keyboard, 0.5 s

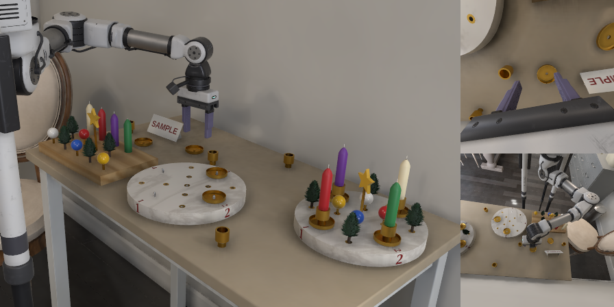R -69 500 1422, 1 100 -1, -80 1 60, 67. Base. Camera 575, 2 37 93, 100 -5 0

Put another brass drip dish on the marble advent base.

> a6 f24 w19
